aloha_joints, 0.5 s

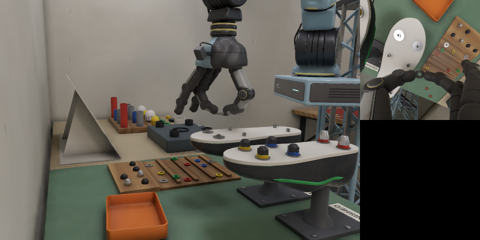R joints -61 27 -16 115 11 40 78, 449 434 202, 0 0 -100, 77 -64 0, 17, tips 0 -22 158, 30 106 171, 0 18 161, -30 106 171. Torso joints 542. Camera 526 1162 316, 2 -98 -18, -100 -3 1
[-1.073, 0.474, -0.284, 2.003, 0.199, 0.693, 1.363, 0.11, 0.000, -0.022, 0.158, 0.030, 0.106, 0.171, 0.000, 0.018, 0.161, -0.030, 0.106, 0.171, 0.542]

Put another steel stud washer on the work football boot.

[-1.113, 0.486, -0.275, 1.985, 0.201, 0.700, 1.410, 0.01, 0.000, -0.020, 0.157, 0.030, 0.105, 0.171, 0.000, 0.014, 0.158, -0.030, 0.105, 0.171, 0.542]
